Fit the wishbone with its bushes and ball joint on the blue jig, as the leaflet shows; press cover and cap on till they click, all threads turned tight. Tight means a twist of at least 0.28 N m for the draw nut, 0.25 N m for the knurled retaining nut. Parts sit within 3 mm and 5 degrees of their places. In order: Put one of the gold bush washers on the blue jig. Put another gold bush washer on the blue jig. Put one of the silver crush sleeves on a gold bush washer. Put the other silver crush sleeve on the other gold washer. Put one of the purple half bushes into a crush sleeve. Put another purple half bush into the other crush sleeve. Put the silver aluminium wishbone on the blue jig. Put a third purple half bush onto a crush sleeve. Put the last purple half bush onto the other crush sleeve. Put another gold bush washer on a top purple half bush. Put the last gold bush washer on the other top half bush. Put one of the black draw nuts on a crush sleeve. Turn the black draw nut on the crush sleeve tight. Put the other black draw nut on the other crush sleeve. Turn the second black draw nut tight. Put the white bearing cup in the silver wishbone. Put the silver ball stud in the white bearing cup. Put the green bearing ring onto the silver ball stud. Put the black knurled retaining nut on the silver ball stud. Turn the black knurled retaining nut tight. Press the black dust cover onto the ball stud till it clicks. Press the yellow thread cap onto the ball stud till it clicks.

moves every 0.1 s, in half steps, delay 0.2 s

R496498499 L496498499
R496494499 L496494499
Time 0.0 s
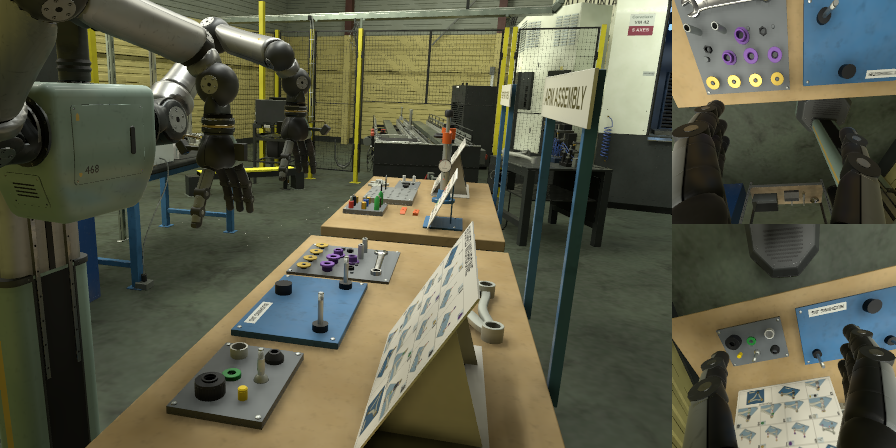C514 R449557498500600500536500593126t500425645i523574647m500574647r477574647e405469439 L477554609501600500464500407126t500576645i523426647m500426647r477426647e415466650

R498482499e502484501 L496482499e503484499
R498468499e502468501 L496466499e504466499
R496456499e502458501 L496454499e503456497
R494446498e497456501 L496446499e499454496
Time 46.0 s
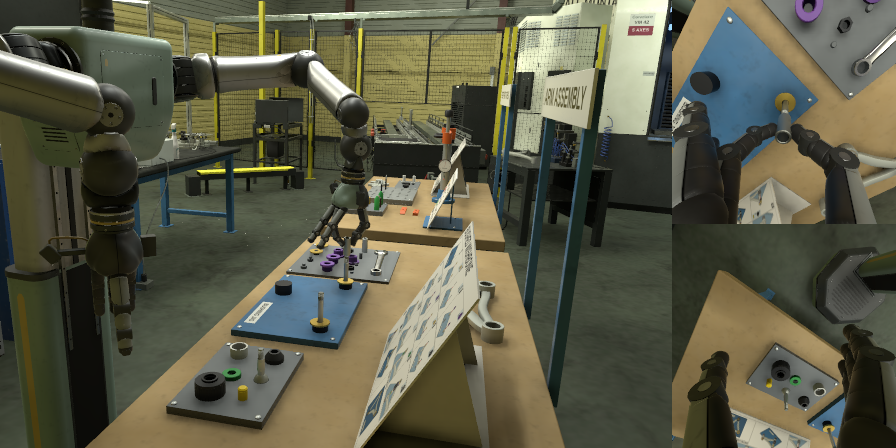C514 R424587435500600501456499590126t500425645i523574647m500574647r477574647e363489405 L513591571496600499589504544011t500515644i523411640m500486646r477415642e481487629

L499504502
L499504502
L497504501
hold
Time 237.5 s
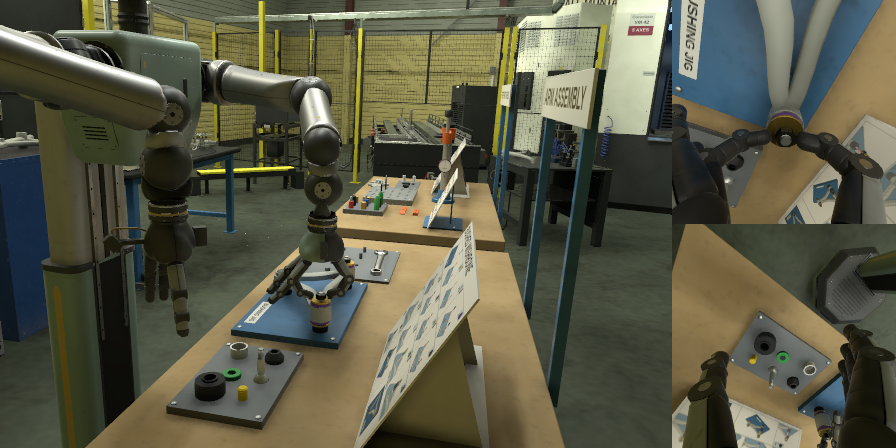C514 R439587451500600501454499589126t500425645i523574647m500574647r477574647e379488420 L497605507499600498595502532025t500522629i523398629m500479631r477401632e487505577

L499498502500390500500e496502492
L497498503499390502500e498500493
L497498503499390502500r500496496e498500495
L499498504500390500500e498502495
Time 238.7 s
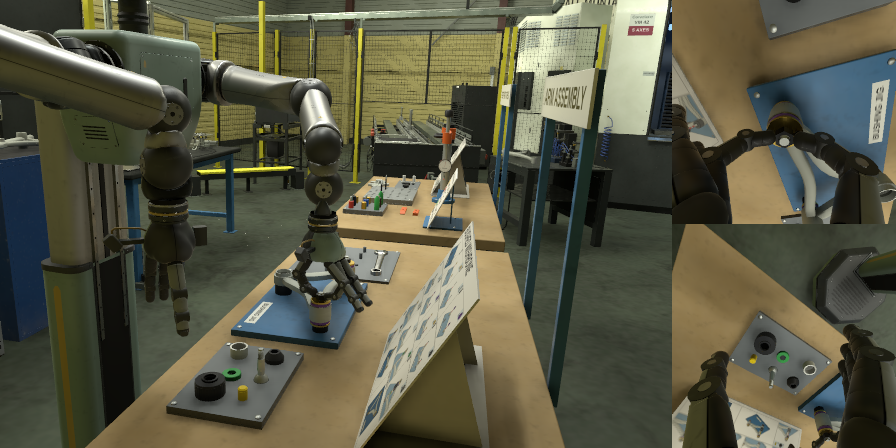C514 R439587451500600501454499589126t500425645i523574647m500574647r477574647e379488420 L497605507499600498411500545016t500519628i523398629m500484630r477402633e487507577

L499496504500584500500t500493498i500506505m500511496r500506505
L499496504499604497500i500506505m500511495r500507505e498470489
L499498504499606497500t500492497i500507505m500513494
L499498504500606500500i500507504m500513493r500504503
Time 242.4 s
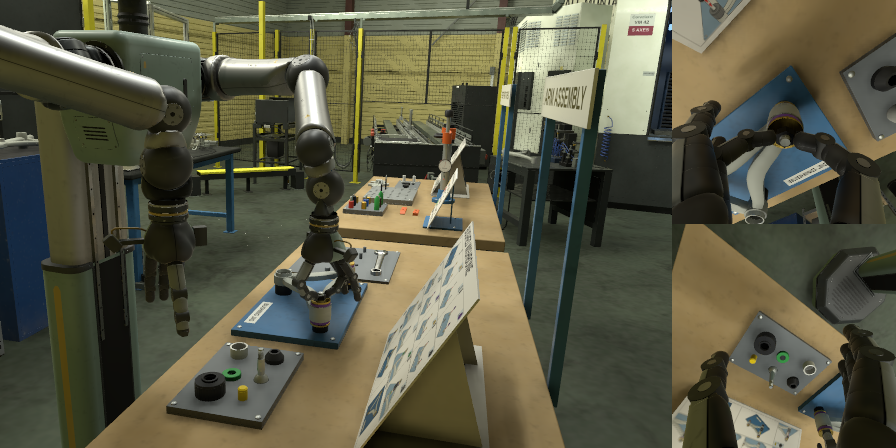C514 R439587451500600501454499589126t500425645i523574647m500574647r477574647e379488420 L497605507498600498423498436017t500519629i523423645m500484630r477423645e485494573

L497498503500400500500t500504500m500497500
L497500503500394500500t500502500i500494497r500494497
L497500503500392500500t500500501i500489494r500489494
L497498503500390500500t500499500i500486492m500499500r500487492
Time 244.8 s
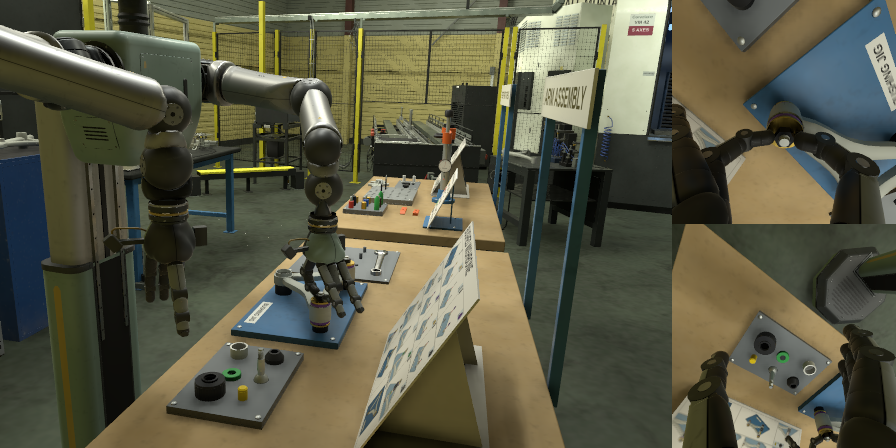C514 R439587451500600501454499589126t500425645i523574647m500574647r477574647e379488420 L497605507499600498426501567018t500519629i523397629m500483631r477399630e487507577

Lt500478484i500506505m500534469r500504504
Lt500476482i500506505m500535466r500506505
L497498503500500500500t500475481i500506505m500537465r500506504
Li500506505r500506504
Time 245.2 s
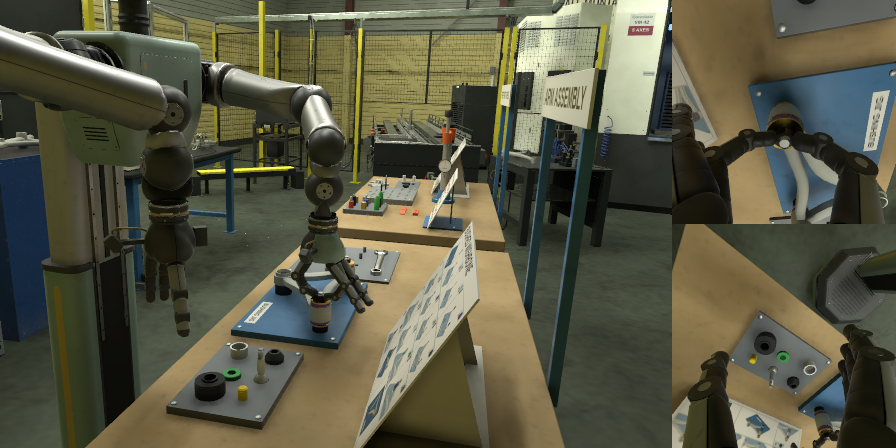C514 R439587451500600501454499589126t500425645i523574647m500574647r477574647e379488420 L497605507499600498410500543014t500516627i523403633m500485629r477404635e487510578

L499498504i500507505r500505504
L499498504500508500500i500507504m500538464r500507504
L499498504500544500500e497484490
L499498504500584500500i500505503
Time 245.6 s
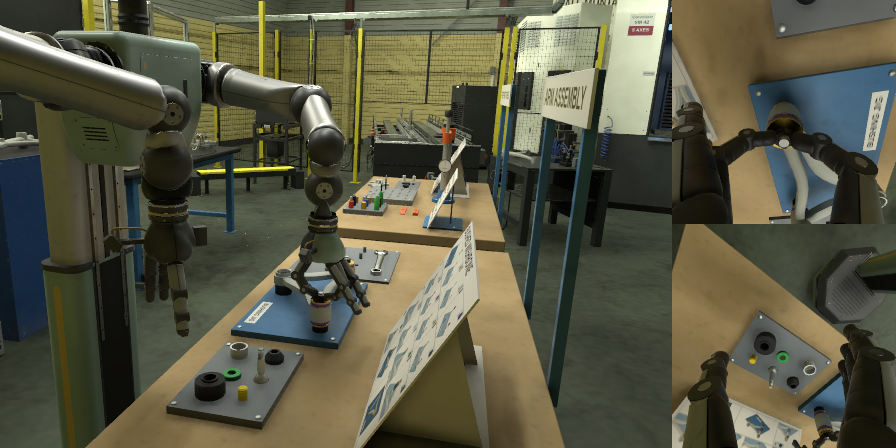C514 R439587451500600501454499589126t500425645i523574647m500574647r477574647e379488420 L497605507499600498411500545013t500516628i523411640m500485630r477411640e487510578

L499498504500602500500t500475480i500507504r500505503
L499498504499604497500r500505503
L499498504499604497500e497466486
L501498504500604500500
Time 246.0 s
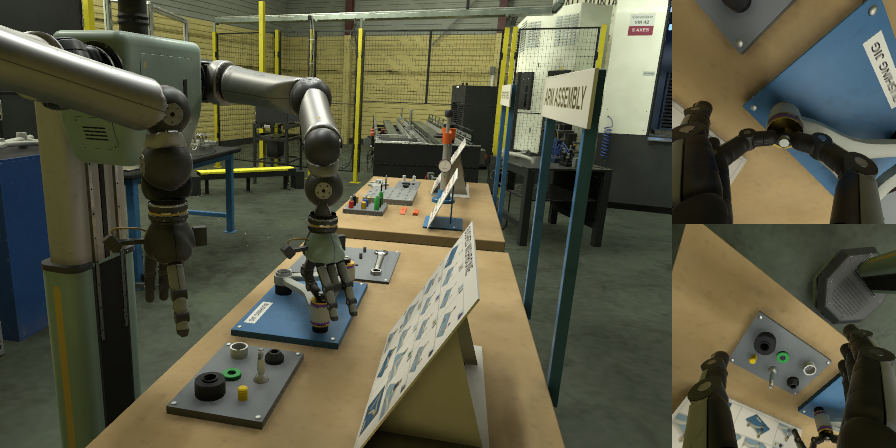C514 R439587451500600501454499589126t500425645i523574647m500574647r477574647e379488420 L497605507499600498461502592013t500516628i523418643m500485631r477418643e487504576

L501498503500604500500
L501498503500606500500
L501498503501606498500
L501498503499606497500
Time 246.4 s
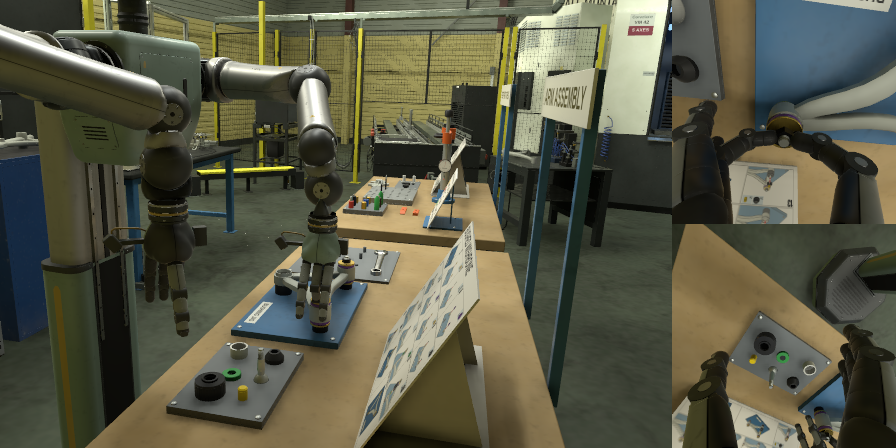C514 R439587451500600501454499589126t500425645i523574647m500574647r477574647e379488420 L496605507498600498538503593013t500516628i523419644m500485631r477420645e486498574

L501498503498606499500e498494495
L499498502501606498500e499510496
L499498502499604497500
L499498502498604499500e498496495
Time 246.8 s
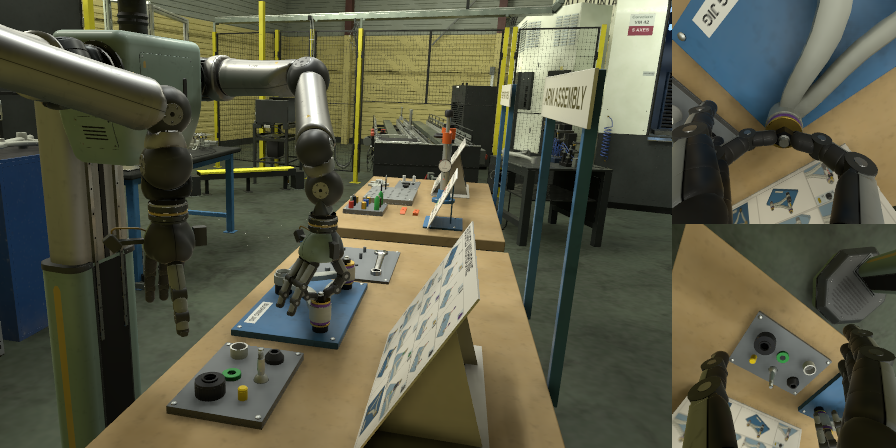C514 R439587451500600501454499589126t500425645i523574647m500574647r477574647e380488420 L496605508498600498593502538013t500516628i523419644m500485631r477420645e486495573

L499498502501604498500e498504493
L499498502501606498500e498510495
L497498501498606499500e499502497
L497498503498602499500e501498498
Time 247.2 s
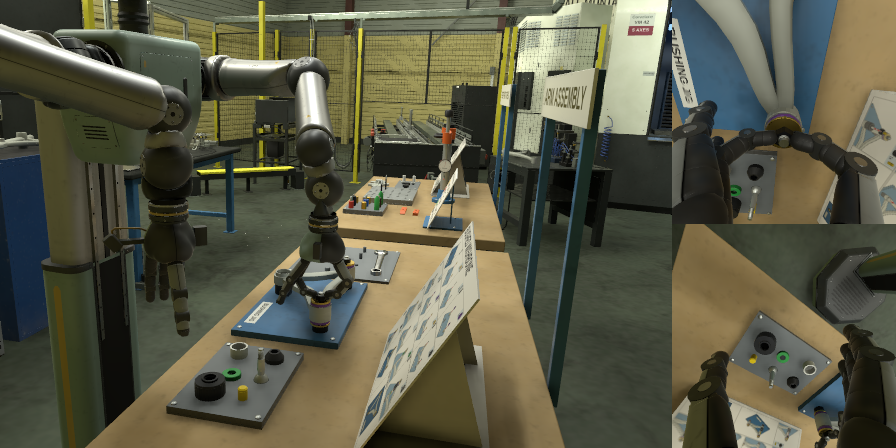C514 R439588451500600501454499589126t500425645i523574647m500574647r477574647e379488420 L497605508499600499592501461013t500516628i523419644m500485631r477420645e485495573

L497498503499574497500
L497498503501546498500e499506496
L497498503500534500500
L497498503498532499500
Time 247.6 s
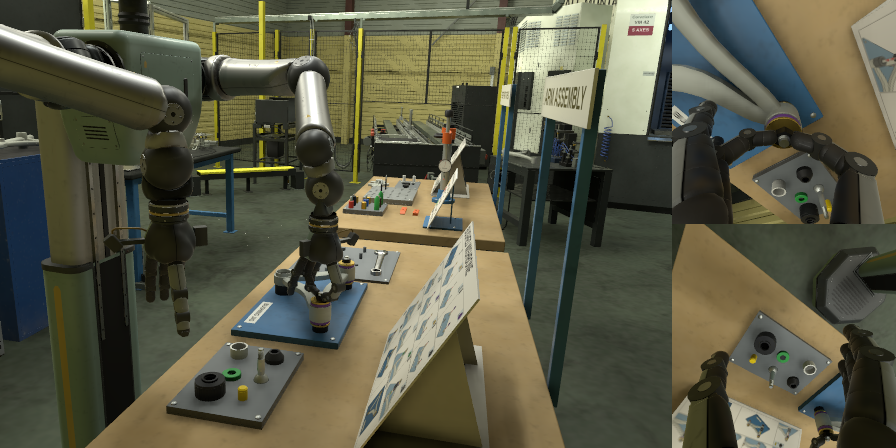C514 R439588451500600501454499589126t500425645i523574647m500574647r477574647e379488420 L497605507499600499556499417013t500516628i523419644m500485631r477420645e485494573

L497498503498532499500e501500498
L497498503500532500500e501510498
L497498503500530500500
L497498503498530499500
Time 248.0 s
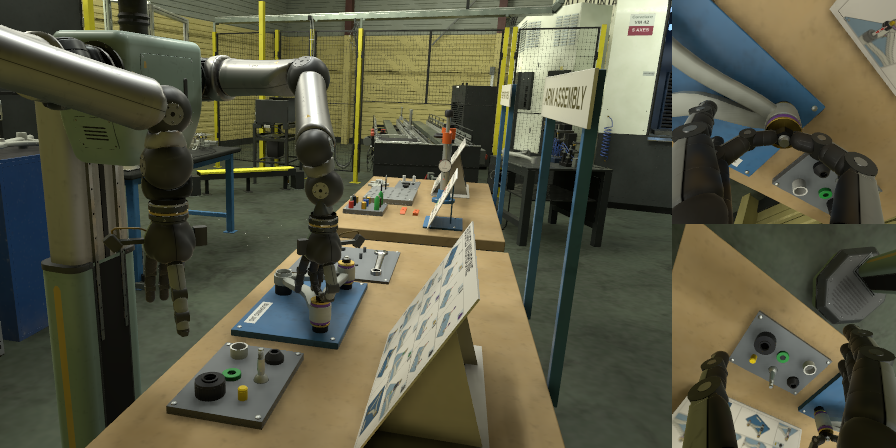C514 R439587451500600501454499589126t500425645i523574647m500574647r477574647e379488420 L497605507499600498535499406013t500516628i523419644m500485631r477420645e485495573

L497498503498532499500
L497498503500532500500
L497498503500524500500e499504496
L496498505498514499500i500502500m500538462
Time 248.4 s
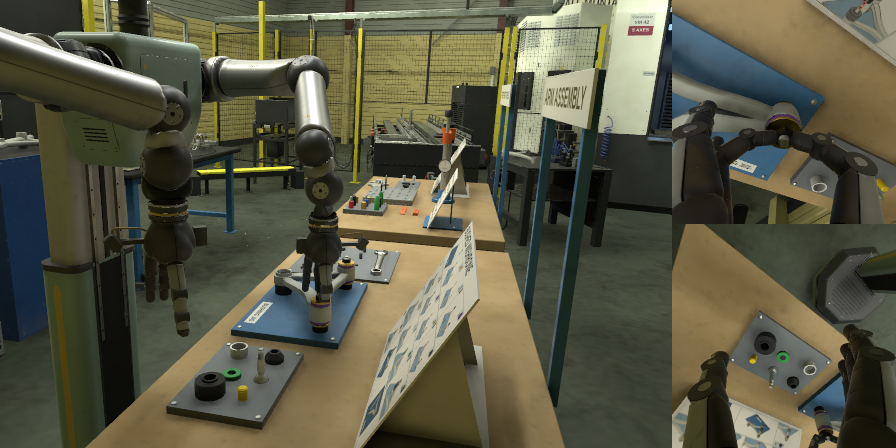C514 R439587451500600501454499589126t500425645i523574647m500574647r477574647e379488420 L497605507499600498513499401013t500516629i523419644m500485631r477420645e485493572

L496498505498512499500
L496498505500512500500i500502501e501508498
L496498505500512500500
L496498505500512500500
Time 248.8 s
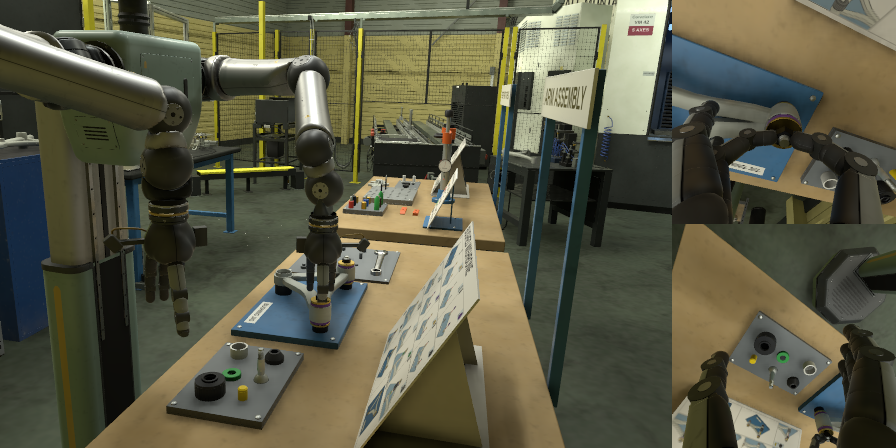C514 R439587451500600501454499589126t500425645i523574647m500574647r477574647e379488420 L497605507499600498504498400013t500516629i523421644m500486631r477420645e485494573

L496498505500512500500
L496498505500512500500e501508498
L496498505498512499500
L496498505498512499500
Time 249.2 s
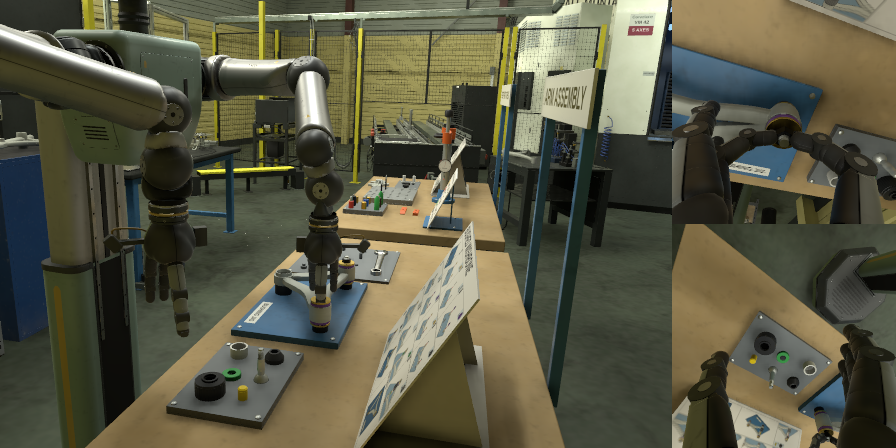C514 R439588451500600501454499589126t500425645i523574647m500574647r477574647e379488420 L497605507499600499496499400013t500516629i523422645m500485631r477420645e485495573

L496498505500512500500
L496498505500512500500
L497498503498496499500
hold
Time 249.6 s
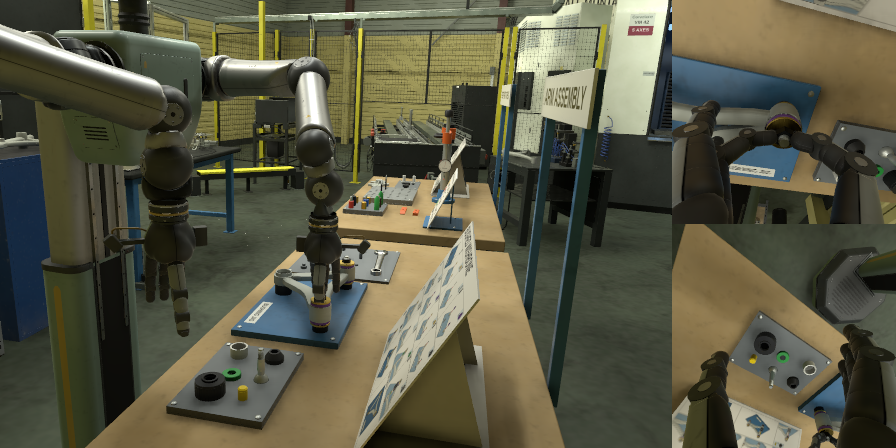C514 R439587451500600501454499589126t500425645i523574647m500574647r477574647e379488420 L497605507499600498489498401013t500516629i523422645m500485631r477420645e485494573

L497498503500498500500
hold
hold
L499498504498514499500
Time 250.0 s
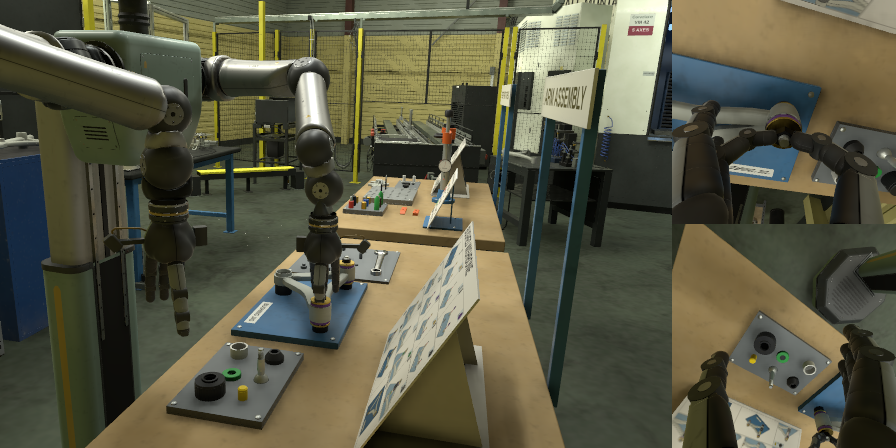C514 R439587451500600501454499589126t500425645i523574647m500574647r477574647e379488420 L497605507499600498492498400013t500516629i523422645m500485631r477420645e485495573

L499498504498528499500e498502499
L499498504500532500500e497508497
L499498504500530500500
L499498504500520500500
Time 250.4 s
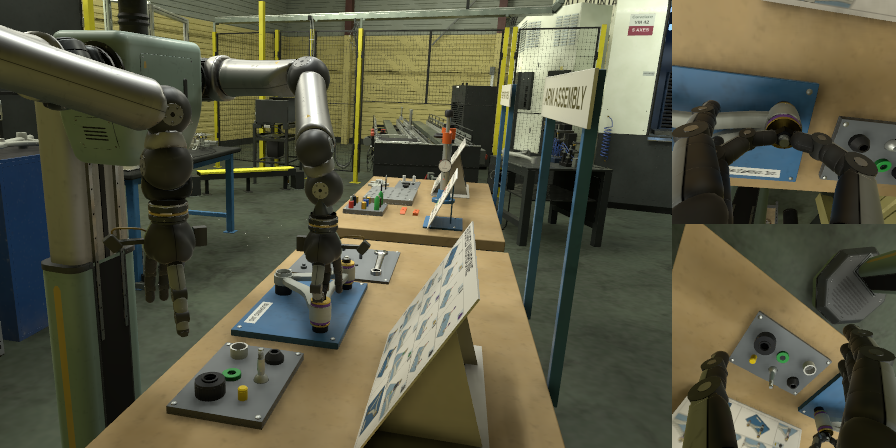C514 R439587451500600501454499589126t500425645i523574647m500574647r477574647e379488420 L497605507499600498477498403013t500516629i523422645m500485631r477420645e486495573

hold
L499498504498504499500
hold
hold
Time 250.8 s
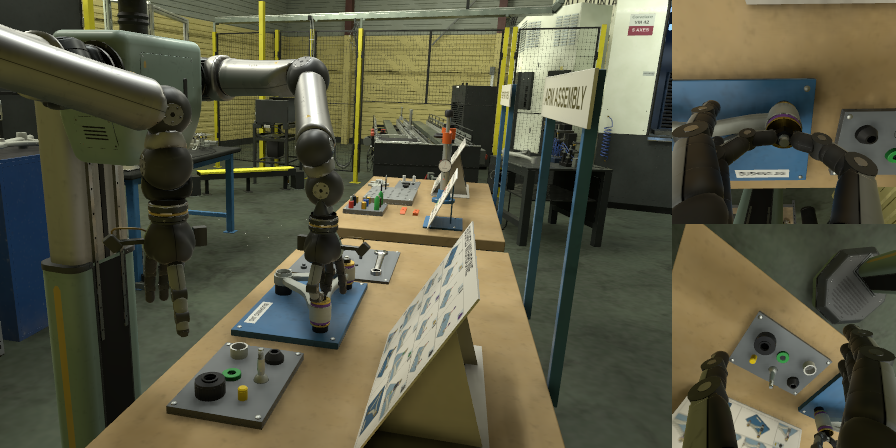C514 R439587451500600501454499589126t500425645i523574647m500574647r477574647e379488420 L497605507499600498470498405013t500516629i523422645m500485631r477420645e486494573

hold
Ri500505498r500505498
Ri500514493r500514493
Ri500523487r500523487
hold
Ri500513491r500513491
